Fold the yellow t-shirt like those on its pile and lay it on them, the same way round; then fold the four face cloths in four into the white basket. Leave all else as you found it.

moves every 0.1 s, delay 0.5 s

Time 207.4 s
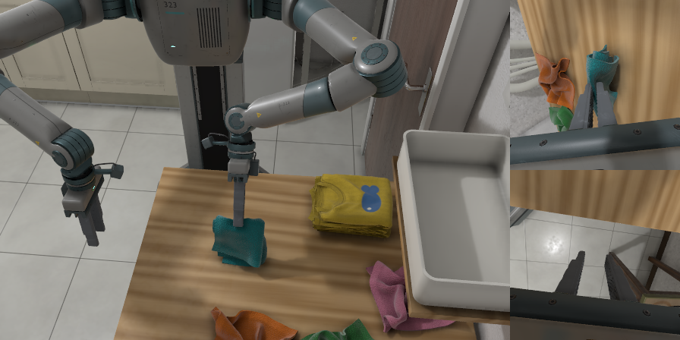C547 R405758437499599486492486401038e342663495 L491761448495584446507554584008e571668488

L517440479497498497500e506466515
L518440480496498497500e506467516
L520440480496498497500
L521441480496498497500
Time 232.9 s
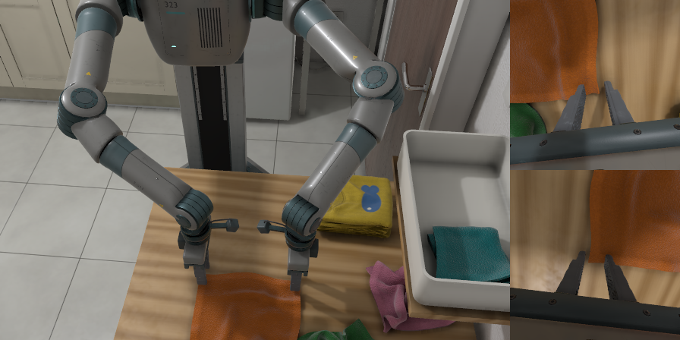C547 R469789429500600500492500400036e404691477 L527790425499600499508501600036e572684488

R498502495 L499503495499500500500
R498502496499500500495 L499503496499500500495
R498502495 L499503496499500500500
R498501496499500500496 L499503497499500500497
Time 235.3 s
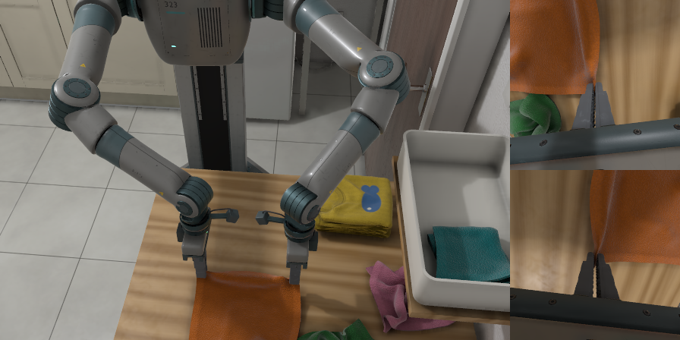C547 R468780426499599490492490401006e402684476 L526780421499599489508511599003e574678489

R490447510495500501500 L491447509495500501500e508473510
R489447511495500500500 L490448510495500501500e507474510
R489455512495500500500 L489455512495500501500e505476509
R488466514495500500500 L488465514495500500500e504483507
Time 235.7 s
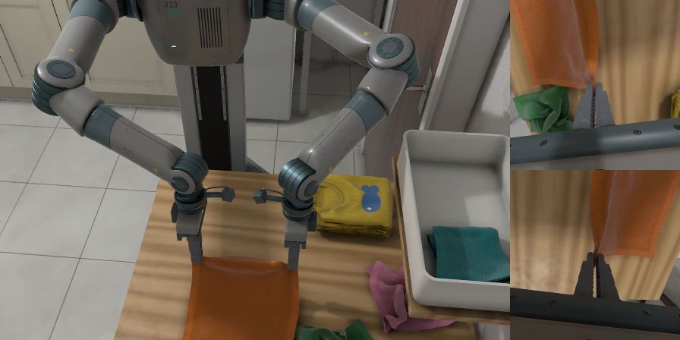C547 R466765427499599485492485401006e396672476 L524766423499599485508515598003e578669492

R487484519495500501500 L487483519494500500500e505490506
R487499524494500501500 L487499523494500500500e508499506
R487514531494500501500 L488514531493500501500e508505505
R487523537493500501500 L488524537493500501500
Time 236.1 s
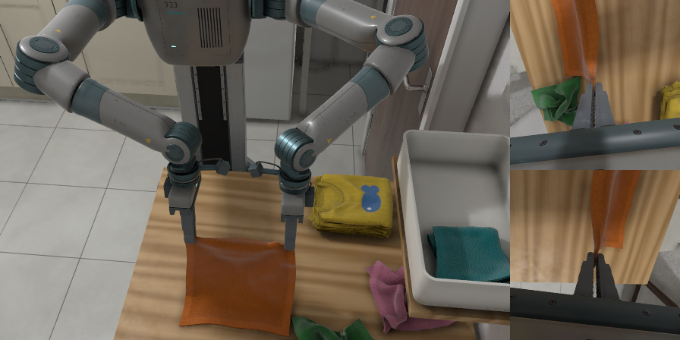C547 R463749430499598479492479402006e391659478 L522749425498598479508521597003e582659496

R488529541493500501500 L488529542493500501500
R489532543493500501500 L488531543493500501500
R490532542493500500500 L490532542493500501500
R491532541493500500500 L491531541492500501500
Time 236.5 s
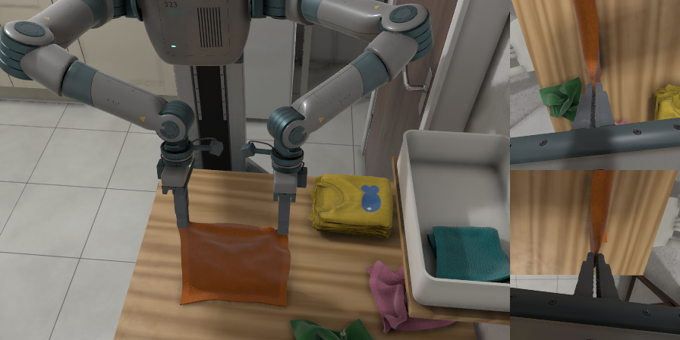C547 R459744436498596473492473404006e385652480 L518744431498596473508527596003e584655499

R493530540493500500500 L493530539492500501500
R495529539494500501500 L495528538492500501500
R498525537494500501500 L498525536494500501500e505525501
R500522535 L499522535495500501500
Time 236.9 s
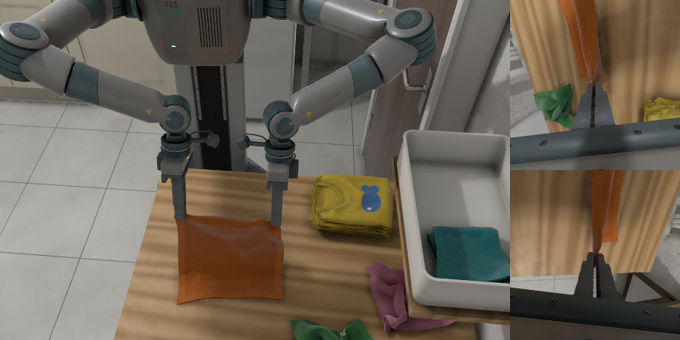C547 R456753449497594465493465407006e381653481 L514753444497594465507535593003e588658501

R502518533496500500500 L501518533496500500500
R502515530e517516496 L501515530497500500500
R501509522498500500500 L501509521498500500500
L501504512
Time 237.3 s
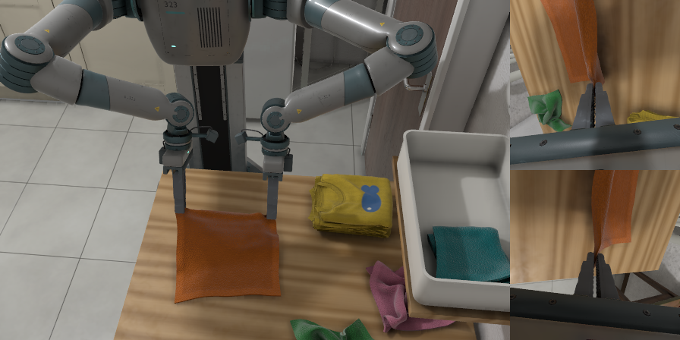C547 R453763461497591458493458410006e382659479 L512764456496590457507543590003e590667501

R500501505
hold
hold
R499499501
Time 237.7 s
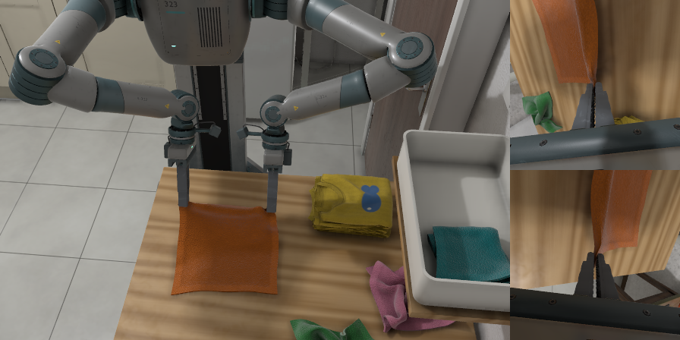C547 R454769471497589454493454411006e387666478 L512770467496589454507547588003e592674502

hold
R498497493503500500500 L499497496503500499500
R498493480509500500500 L499493486509500499500
R497490466514500499500 L499490476514500498500
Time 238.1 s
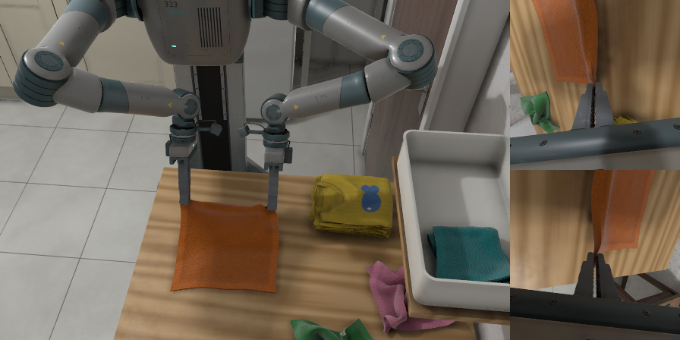C547 R454770473497589454493454412006e389667477 L513771468496588453507547588003e593676502

R496490459518500498500 L499490469518500498500
R497494457519500497500 L498494466519500498500
R498499457520500497500 L498498463520500498500
R498505458520500497500 L498504461520500499500e468491478
R498510459520500497500 L498509459520500499500
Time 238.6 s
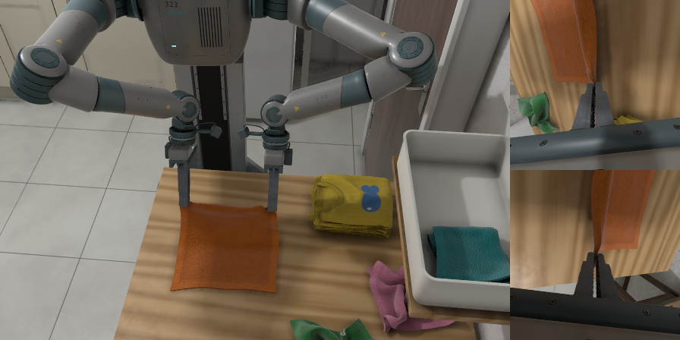C547 R454769470496591459493458409006e387666478 L513770466497591458507542590003e592674502

R497515458519500497495 L497514458519500499500
R497520459518500498500 L497518459519500498500
R497523460518500498500 L497522461518500498500
R497525464517500498500 L498525464518500498500
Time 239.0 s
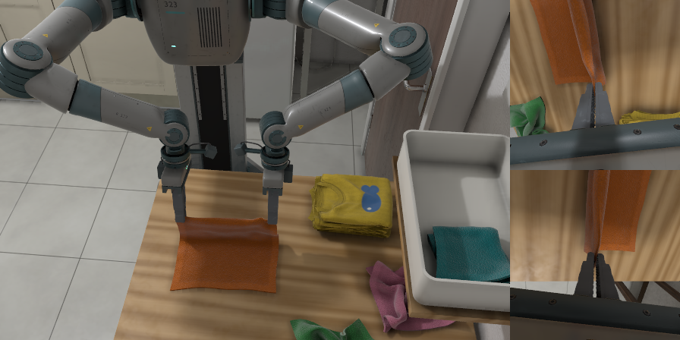C547 R453768456498598479492479402006e380663479 L513769455499598479508521597003e586666498

R498526469515500498500 L498525468516500499500
R498524474511500499500 L498523473513500499500
R497522478507500499500 L498521477510500499500
R497519481505500500500 L499519481509500498500
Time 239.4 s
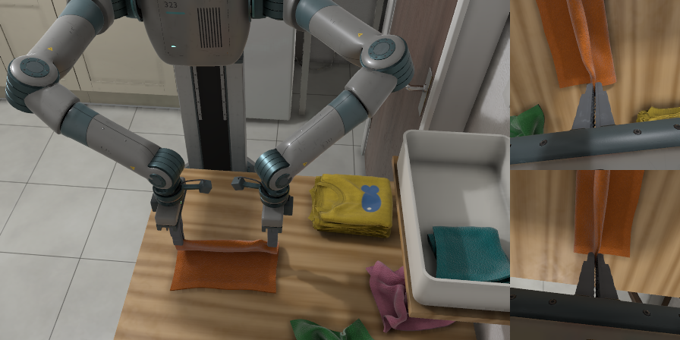C547 R453773442500600502492502400004e382672478 L513774440500600501508499600003e574668490

R497518485504500500500 L499517484509500498500
R498516488504500500500 L499516487509500498500
R498513493 L499512492507500499500
L499507497
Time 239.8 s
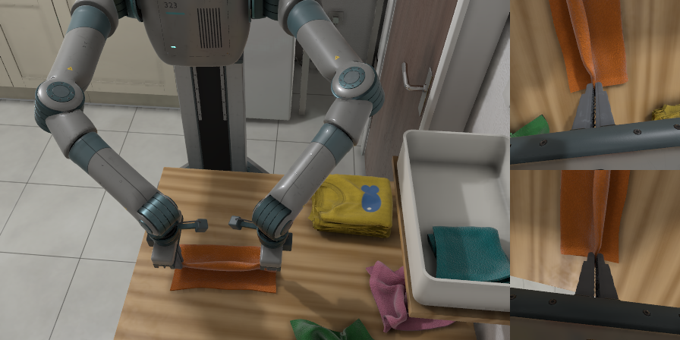C547 R453781431502598519492519402004e393686476 L512782430501598519508481598003e559680482

R499502500
hold
hold
hold
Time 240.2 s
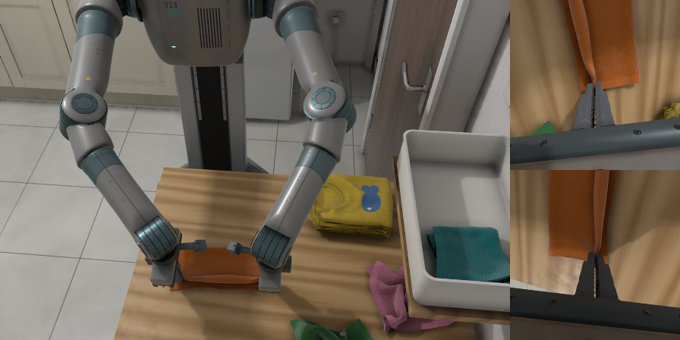C547 R452787425503597524492524403004e404695477 L512788424502596529508470595003e544690478

R499499502501500500500 L500499502501500500500
hold
hold
hold
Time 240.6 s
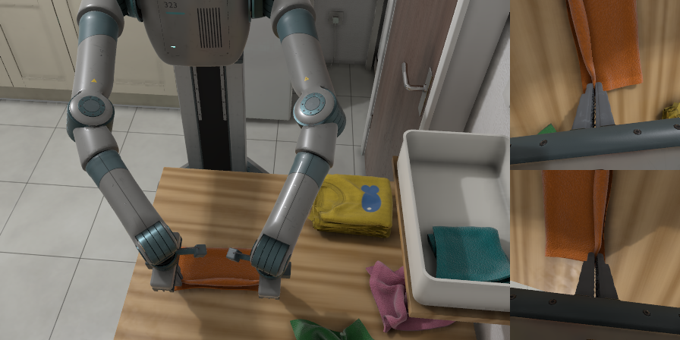C547 R452789424502597524492524403004e407697478 L512789423502595531508468595003e539694477

R498499502
L499499502
hold
hold
